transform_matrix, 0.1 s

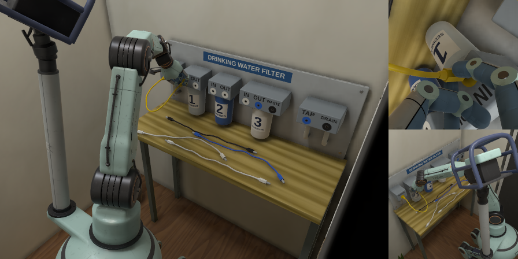R 569 215 197, 53 -3 -84, 84 -5 54, 19, tips 0 28 100, 11 1 143, -12 4 144. Base. Camera -407 -548 821, 66 47 -58, 57 -82 -1
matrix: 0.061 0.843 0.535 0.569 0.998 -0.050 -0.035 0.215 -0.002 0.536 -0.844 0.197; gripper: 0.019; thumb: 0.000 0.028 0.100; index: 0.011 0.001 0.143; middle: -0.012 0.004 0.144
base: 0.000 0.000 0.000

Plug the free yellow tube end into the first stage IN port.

matrix: 0.061 0.841 0.537 0.570 0.998 -0.050 -0.034 0.216 -0.002 0.538 -0.843 0.197; gripper: 0.004; index: -0.003 0.000 0.135; middle: 0.003 0.001 0.136
